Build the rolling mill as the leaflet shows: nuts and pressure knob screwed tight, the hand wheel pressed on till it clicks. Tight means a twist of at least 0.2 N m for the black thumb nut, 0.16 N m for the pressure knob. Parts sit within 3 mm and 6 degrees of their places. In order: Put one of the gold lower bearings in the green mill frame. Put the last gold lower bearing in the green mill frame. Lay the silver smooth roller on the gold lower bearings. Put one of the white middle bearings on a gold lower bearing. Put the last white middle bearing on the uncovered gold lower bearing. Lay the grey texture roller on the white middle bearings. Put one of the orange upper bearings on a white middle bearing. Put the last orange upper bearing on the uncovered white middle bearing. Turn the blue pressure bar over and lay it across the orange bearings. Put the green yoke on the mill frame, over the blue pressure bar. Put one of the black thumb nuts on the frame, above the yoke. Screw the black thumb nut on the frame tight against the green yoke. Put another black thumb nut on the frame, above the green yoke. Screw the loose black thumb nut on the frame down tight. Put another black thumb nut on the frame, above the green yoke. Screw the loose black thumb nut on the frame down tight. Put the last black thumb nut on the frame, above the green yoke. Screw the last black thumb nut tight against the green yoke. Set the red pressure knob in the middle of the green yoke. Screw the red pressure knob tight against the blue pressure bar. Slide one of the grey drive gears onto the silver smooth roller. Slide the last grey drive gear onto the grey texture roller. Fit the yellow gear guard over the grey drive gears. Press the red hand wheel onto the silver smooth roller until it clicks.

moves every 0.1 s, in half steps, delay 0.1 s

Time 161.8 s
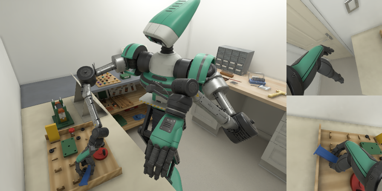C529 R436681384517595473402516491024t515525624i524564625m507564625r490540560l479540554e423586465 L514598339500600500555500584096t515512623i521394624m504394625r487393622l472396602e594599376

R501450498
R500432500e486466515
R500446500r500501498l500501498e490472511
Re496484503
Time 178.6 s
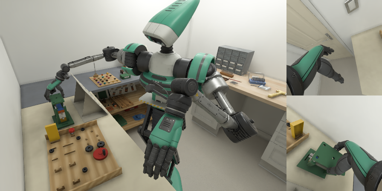C529 R350643500502600500420501440070t514504625i523589626m506589625r490542556l478542551e439578558 L514598340500600500555500584096t515512623i521394624m504394625r487393622l472396602e594599376

R503494499502500501500
hold
R503492499
hold
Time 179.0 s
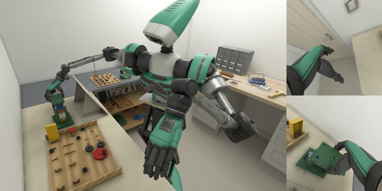C529 R350643500501600500420501440070t514504625i523589626m506589625r490542556l478542551e439578558 L514598339500600500555500584096t515512623i521394624m504394625r487393622l472396602e594599376

R502494501
R503500499
R504506500501502498500
R504510500
R503508499
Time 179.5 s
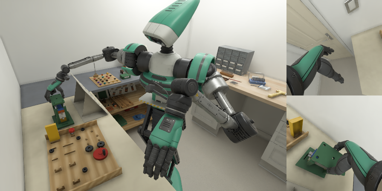C529 R350645500502600501420502440070t514504625i523589626m506589625r490542556l478542551e439578557 L514598339500600500555500584096t515512623i521394624m504394625r487393622l472396602e594599376

R501506498
R503504499
hold
hold
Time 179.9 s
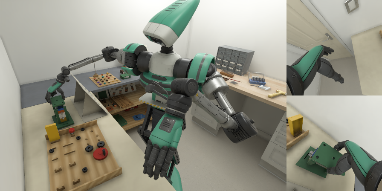C529 R350648500502600501419502441070t514504625i523589626m506589625r490542556l478542551e438577557 L514598339500600500555500584096t515512623i521394624m504394625r487393622l472396602e594599376

hold
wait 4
R503502499
R503510499
R503516499
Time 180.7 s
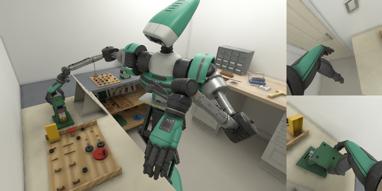C529 R350649500502600501419502441070t514504625i523589626m506589625r490542556l478542551e438577557 L514598339500600500555500584096t515512623i521394624m504394625r487393622l472396602e594599376

R502514501
R502506501
hold
hold
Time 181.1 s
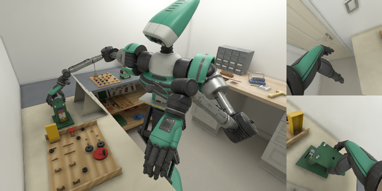C529 R350653500502600501419502441070t514504625i523589626m506589625r490542556l478542551e437578556 L514598339500600500555500584096t515512623i521394624m504394625r487393622l472396602e594599376

R503498499t502535495i499482499m500482497r500501499
Rt500512500i500494500m500494500r500501500
Rt500499500i500501500m500501500r500499500
Rt500499500i500501500m500501500r500499500
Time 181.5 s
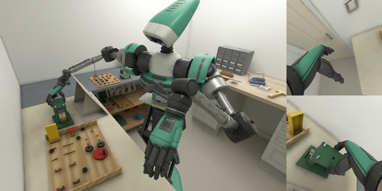C529 R350653500502600500419502441071t514503625i523589625m506589625r490543556l478542551e437577556 L514598339500600500555500584096t515512623i521394624m504394625r487393622l472396602e594599376

Rt500499500i500502500m500502500
Rt500499500i500502500m500502500
Rt500495500i500506500m500505500r500500502l500499501
Rt501493500i500508500m500507500r500499504
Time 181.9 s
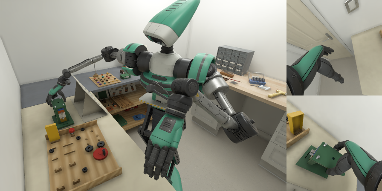C529 R350653500502600500419502441076t514501624i523591625m506591625r490542556l478542551e437577556 L514598339500600500555500584096t515512623i521394624m504394625r487393622l472396602e594599376

Rt501495500i500505500r500501505l501498505
Rt501499500r500499506l501499504
R500498500l501498504
R500492500r500498503l500499504
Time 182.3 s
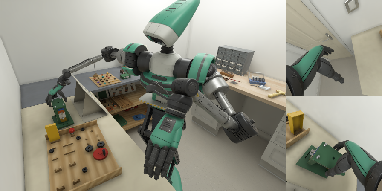C529 R351653500502600501419502441089t515494624i524598625m506598626r490541562l479540555e437577556 L514598339500600500555500584096t515512623i521394624m504394625r487393622l472396602e594599376

R500482500r500500502
R502464501r500500502
R502450501
R500462500l501500501
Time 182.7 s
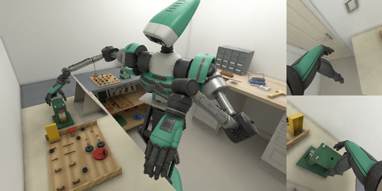C529 R351649500502600500419502441088t515495624i523598626m506598625r490540565l478539559e438577557 L514598339500600500555500584096t515512623i521394624m504394625r487393622l472396602e594599376

hold
R500496500
hold
hold
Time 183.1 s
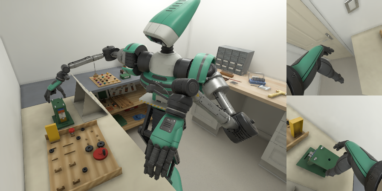C529 R351644500502600501419502441088t515495624i523598626m506598625r490540566l479539560e439577557 L514598339500600500555500584096t515512623i521394624m504394625r487393622l472396602e594599376

R500500500
hold
hold
R498500499
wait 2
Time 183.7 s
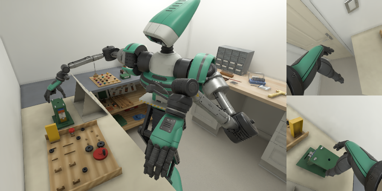C529 R350644500502600501419502441088t515495624i523598626m506598625r490540566l479539560e439577557 L514598339500600500555500584096t515512623i521394624m504394625r487393622l472396602e594599376

R500500500
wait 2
R508490466500506500500t500506500i500495500m500495500
R517482430500514500500t500511500i500489500m500489500e486496488
R525484396500520500500t500512500i500489500m500488500e475492479
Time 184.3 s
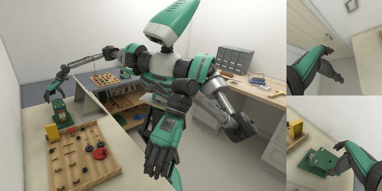C529 R351643496502600500418502443081t515499625i523595626m506595625r490540566l479539560e438576557 L514598340500600500555500584096t515512623i521394624m504394625r487393622l472396602e594599376

R530490378500524500500t500511500i500489500m500488500e463492466
R531496377500522500500t500511500i500489500m500488500
R529498385499522502500t500510500i500489500m500488500
R528500391499522502500t500510500i500494500m500495500
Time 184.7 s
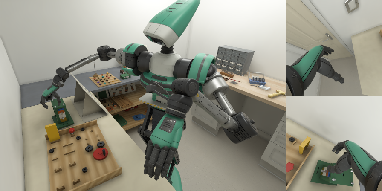C529 R358641472502600500410502457051t515513625i523580626m506579626r490540566l479539560e431575550 L514598339500600500555500584096t515512623i521394624m504394625r487393622l472396602e594599376

R528500391500522500500t500502500i500495500m500495500
R528500391500522500500t500502500
R526500390500520500500t500503499i500497499m500497499
R525508396499520502500t501515497i500492498m500493497r500501498l500501498
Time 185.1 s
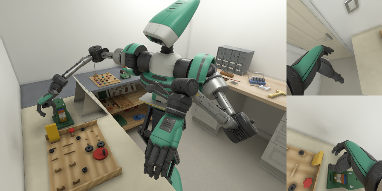C529 R364641449502600500404502471039t515519625i523573626m506573626r490540566l479539560e420572536 L514598340500600500555500584096t515512623i521394624m504394625r487393622l472396602e594599376

R522520406501522503500t500501500i500499500m500499500r500501500l500501500
R521540423502522501500t500507499i500496500m500497500r500500499l500500499e474498404
R516558437500520500500t499494501i500504501m500504501r500500501l500500501e482504411
R512580454499520502500e489512419
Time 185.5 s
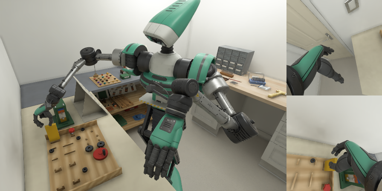C529 R368648431501600501401501486027t516527623i523569625m506569625r490541565l479539559e413571516 L514598339500600500555500584096t515512623i521394624m504394625r487393622l472396602e594599376

R509596464499520502500r500500501
R508602470500522500500i500501500
R506598474500520500500
R505564485499512502500
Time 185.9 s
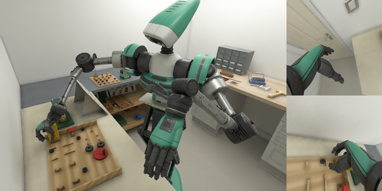C529 R370668423502600501400502502036t515522624i523572625m506573625r490540566l479539559e412576498 L514598339500600500555500584096t515512623i521394624m504394625r487393622l472396602e594599375

hold
hold
hold
R499500502
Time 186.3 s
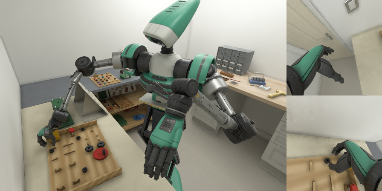C529 R370673422501600500400501505036t515521624i523572625m506573625r490540566l479539559e413580492 L514598339500600500555500584096t515512623i521394624m504394625r487393622l472396602e594599375

hold
R500504500
R502516501
R501530503
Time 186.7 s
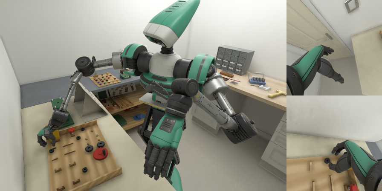C529 R370674422501600500400501505036t515521624i523572625m506573625r490540566l479539559e413581492 L514598339500600500555500584096t515512623i521394624m504394625r487393622l472396602e594599375

R501540503
R502542501
R501536498e506514479
R498526499
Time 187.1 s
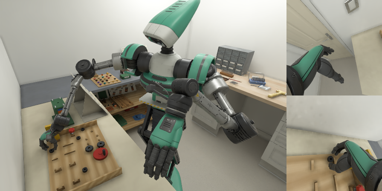C529 R371682422501600500400501505036t515521624i523572625m506573625r490540566l479539559e414584490 L514598339500600500555500584096t515512623i521394624m504394625r487393622l472396602e594599375

R500514500500500500500
hold
hold
hold
Rt500505500i500495500m500496500
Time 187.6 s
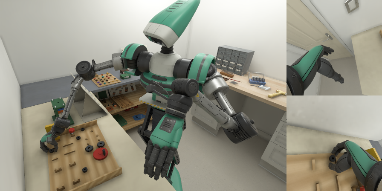C529 R371685422501600500400501505036t515521624i523572625m506573625r490540566l479539559e415586487 L514598339500600500555500584096t515512623i521394624m504394625r487393622l472396602e594599376

hold
Ri500495500m500496500
Rt500503500i500495500m500496500
Rt500503500i500495500m500496500
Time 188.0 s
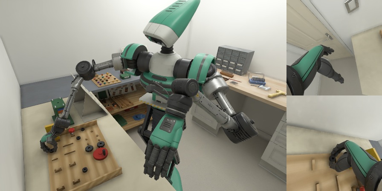C529 R370685422501600500400501505027t515526624i523567625m506568625r490540566l479539559e415586487 L514598339500600500555500584096t515512623i521394624m504394625r487393622l472396602e594599376

Rt500503500i500495500m500496500
Rt500504500i500497500m500496500
Rt501507498i500496499m500497499
Rt503523492i498489496m500490496r500500497l500500498
